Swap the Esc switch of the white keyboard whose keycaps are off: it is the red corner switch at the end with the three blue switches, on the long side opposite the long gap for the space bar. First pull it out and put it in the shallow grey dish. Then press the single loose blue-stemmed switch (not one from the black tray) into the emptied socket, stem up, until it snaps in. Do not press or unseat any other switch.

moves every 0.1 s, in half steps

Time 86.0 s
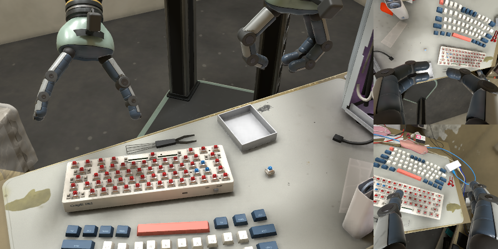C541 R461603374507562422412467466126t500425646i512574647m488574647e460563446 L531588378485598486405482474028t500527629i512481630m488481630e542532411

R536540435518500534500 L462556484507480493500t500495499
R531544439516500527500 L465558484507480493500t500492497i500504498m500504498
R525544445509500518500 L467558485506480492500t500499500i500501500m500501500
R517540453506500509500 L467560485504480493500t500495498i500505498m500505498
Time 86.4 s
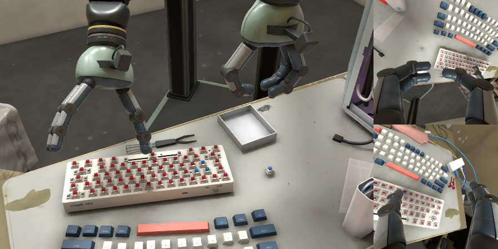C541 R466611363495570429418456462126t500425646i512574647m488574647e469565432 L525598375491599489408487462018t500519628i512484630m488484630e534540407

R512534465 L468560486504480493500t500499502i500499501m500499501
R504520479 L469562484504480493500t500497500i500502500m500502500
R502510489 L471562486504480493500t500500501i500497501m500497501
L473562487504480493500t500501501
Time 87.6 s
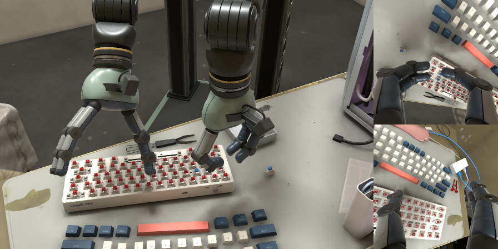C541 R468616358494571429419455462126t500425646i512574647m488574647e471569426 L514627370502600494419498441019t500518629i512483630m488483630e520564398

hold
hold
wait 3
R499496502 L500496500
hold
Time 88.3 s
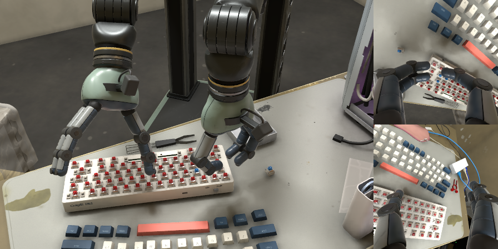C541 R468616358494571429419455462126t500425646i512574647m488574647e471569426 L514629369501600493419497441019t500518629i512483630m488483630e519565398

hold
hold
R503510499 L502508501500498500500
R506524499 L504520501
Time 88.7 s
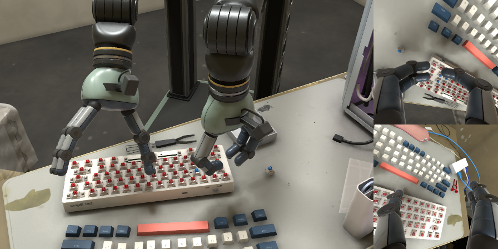C541 R468616358494571429419455462126t500425646i512574647m488574647e471569426 L514629369502600493419497441019t500518629i512483630m488483630e519565398

R508534498500498500500 L504530501
R506536499 L506530499
R504530498 L503528499
R501528498 L503524499
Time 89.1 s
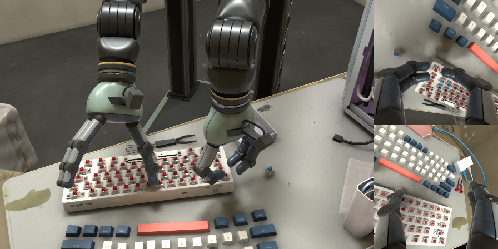C541 R469622358495571429419455461126t500425646i512574647m488574647e472574425 L515635369502600494419497441019t500518629i512483630m488483630e520569397

R500524500 L500522500
R499522502 L500518500
R499520504 L500514500
R499522504 L500510500
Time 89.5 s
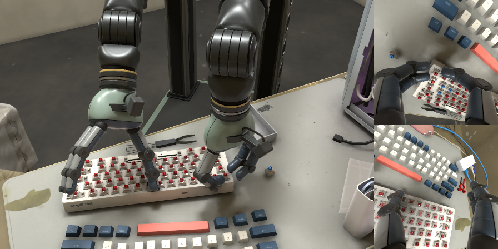C541 R469625358495570429419456461126t500426646i512574647m488574647e471577425 L515637369502600493420497441019t500518629i512483630m488483630e520572397

R499526504
R498530503t500497499
R498530503t500496498
Rt500494498 Lt500495500i500505500m500504500
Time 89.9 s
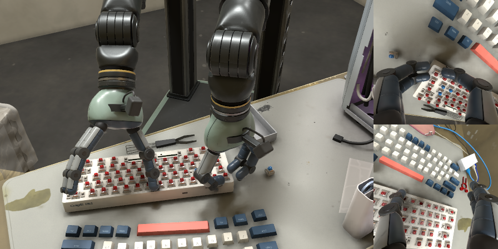C541 R469626358498571429418459461126t500430647i512574647m488574647e471578426 L515638369501600493420497441018t500518629i512483630m488483630e520573397

Rt500493497
Rt500491497 Lm500504500
Rt500490496 Lt500496500i500505500m500504500
Rt500489496 Lt500501500i500505500m500500501
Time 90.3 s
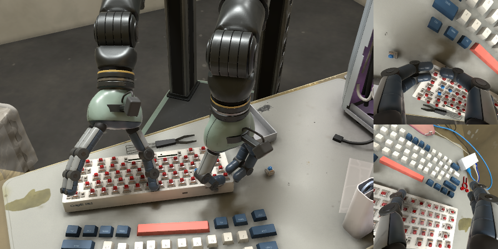C541 R469626358498571429417460461126t500430647i512574647m488574647e470578425 L515638369501600493420497441012t500516630i512488630m488485631e520573397

Rt500488495
Li500505500
Rt500487494 L500504500500500500500i500505500m500499500
Rt500486494 Li500499500m500501500
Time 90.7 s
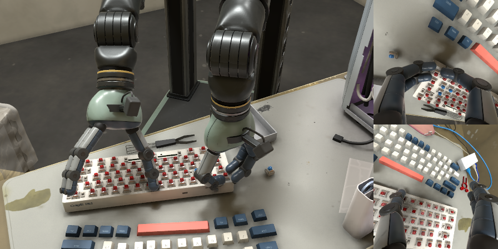C541 R469626358498571429417459462126t500429647i512574647m488574647e470578425 L515638369501600493420497441010t500517629i512494630m488486630e520573397

R499526502t500486493 Lt500494498i500502498m500504498
Rt500485493 Lt500488494i500507495m500510496
Rt500485492 Lt500484491i500511493m500513493
Rt500485493 Li500509495
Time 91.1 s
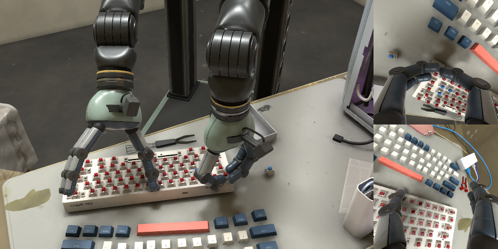C541 R469626358498570429417459462126t500427646i512574647m488574647e470578425 L515638369501600493420497441005t500515629i512500625m488485631e520573397

Rt500485492 Lt500484491m500515493
Rt500484492 Li500502500m500516492
Li500502500m500517492
L502506501
Rt500484492
Lt500484490i500502499m500518491
Rt500483492
L502502501t500487492i500500501m500515493
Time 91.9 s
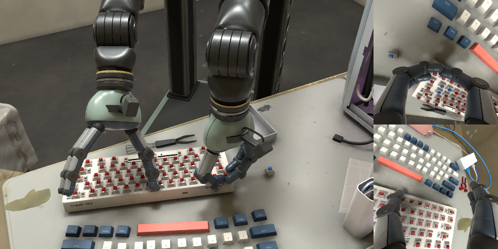C541 R468626358498570429417459462126t500426646i512574647m488574647e470578425 L515637369501600493420497441003t500514630i512503625m488484631e520573397

L502496501t500489494i500498502m500514495
Rt500483491 L502490501t500493496i500496503m500511496
L501484503t500495497i500495503m500508497
L501482503m500508496
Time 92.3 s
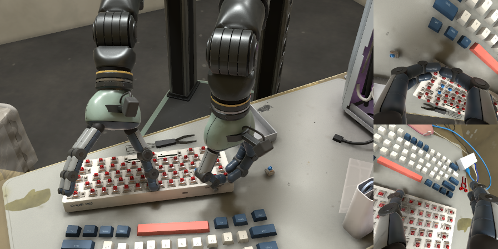C541 R468626358498570429417459462126t500426646i512574647m488574647e470578425 L515637369502600493420497440005t500515632i512500628m488486633e520572397

Rt500482491 L499480502
L499478502t500492494i500500501m500508496
L497476501
L500486500t500497499m500502500
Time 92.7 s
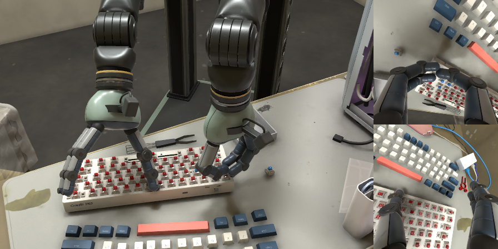C541 R468626358498570429417459462126t500425646i512574647m488574647e470578425 L515634370501600493420497441000t500509627i512498629m488494628e520570398

Rt500482490 L501490498m500501500
Lt500499500
L501496498t500498500m500501500
hold
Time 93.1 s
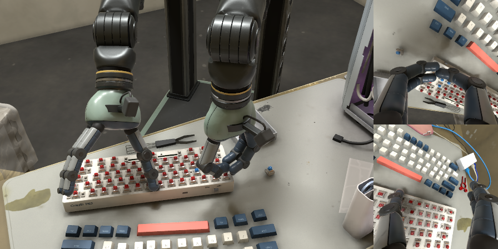C541 R468626358498570429417459462126t500426646i512574647m488574647e470578425 L515632370501600493420497441000t500508628i512498629m488494629e520568398

hold
Rt500482489 Lm500501500
Lt500500501i500499500m500500501
R501500498500500500500
Rt500482490
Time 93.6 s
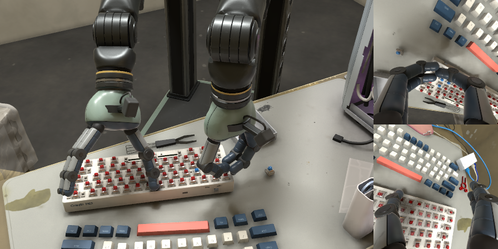C541 R468626358498570429417459462126t500425645i512574647m488574647e470578425 L515632370501600493420497441000t500508629i512498630m488495629e520568398

Rt500482491
R505498503
Rt500489495
Rt500492496 Lt500499499i500501500m500501500
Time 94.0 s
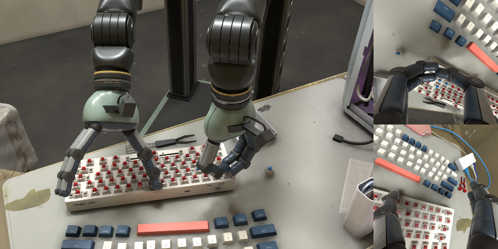C541 R467625357498570429417459463126t500417642i512574647m488574647e469578425 L515632369501600493420497441000t500508629i512497630m488495630e520568398

Rt500494497 Lt500498498i500502499m500501499
Rt500495497 L502500504t500501499i500498500m500498500
Rt500496497 L504500508500498500500t500507501i500491500m500492500
Rt500497498 Lt500511503i500486501m500488501
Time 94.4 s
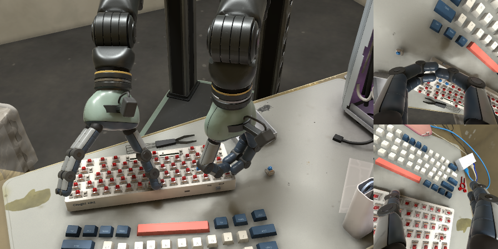C541 R468625357498570429417459463126t500419643i512574647m488574647e469578425 L516633370501600493420497440000t500509628i512495630m488493630e521568398

Rt500498498 L502500504t500510501i500487501
Rt500498499 Lm500493501
Rt500499500
Rt500499500
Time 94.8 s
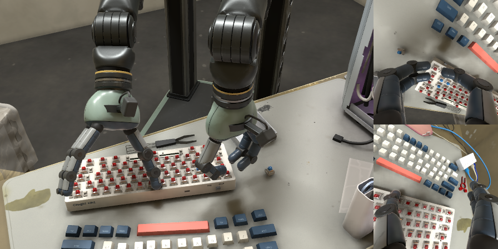C541 R468625357498570429417459463126t500420643i512574647m488574647e470578425 L516633370501600493420497440018t500518629i512483631m488483630e521568399

Rt500501500
Rt500501500
R502502501t500502500 L500500500
R503504502501498503500t500502501 L502508501
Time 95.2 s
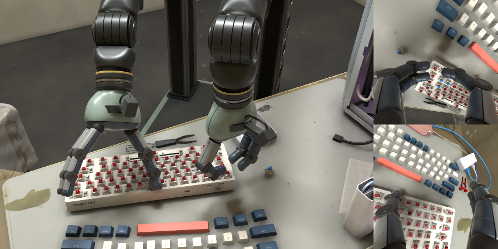C541 R468626357498570429417460462126t500422644i512574647m488574647e470578425 L516633370501600493420497440019t500519629i512482631m488482631e521568399

R504508505499498504500t500502501 L503516502500498500500
R506512506501498506500t500503501 L503520502
R506516506500498507500t500502501 L502520501
R506520506502496508500 L501518498
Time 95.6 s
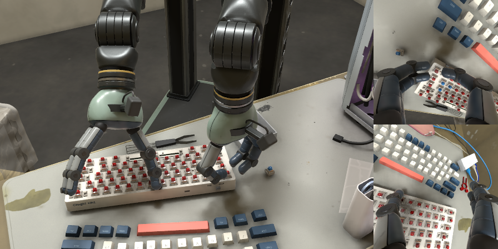C541 R469626358498570429417459461126t500426645i512574647m488574647e471578426 L516636371501600493421497439019t500519629i512482631m488482631e521571399

R506524506501496510500 L499516497
R506528506499496512500 L499514497
R504532508t500496499 L499512497
R501532506501498513500t500493498
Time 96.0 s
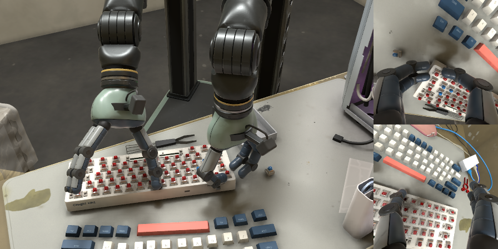C541 R471626359499570429418459460125t500432648i512574647m488574647e471578427 L516638371501600493421497439019t500519629i512482631m488483630e521573398

R501532503t500491497
Rt500488495 Lt500495501i500505500m500504501
Rt500486494
Rt500484493 Li500505500m500504501
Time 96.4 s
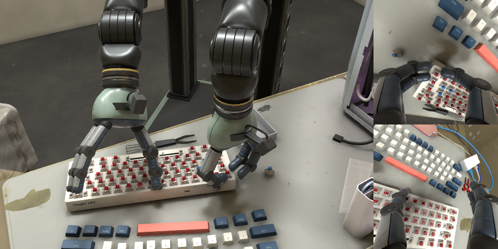C541 R471626359499571429418459460123t500433648i512574647m488574647e471578426 L516638370501600493421497439015t500517629i512485631m488485630e521573398

Rt500482493 Lt500501500i500505499m500505500
Rt500481492 Li500505500m500501500
Rt500480491 Li500505500
Rt500479490 Li500505500m500499500
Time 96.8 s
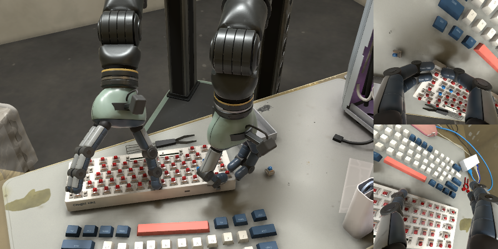C541 R471626359499571429418459460124t500432648i512574647m488574647e471578426 L516638371501600493421497439012t500518629i512491630m488487630e521573398

Rt500478490 Li500505500
Rt500478489 Lt500497499i500501499m500502499
Rt500477488 Lt500491496i500504497m500507497
Rt500477488 Lt500486493i500507494m500511495
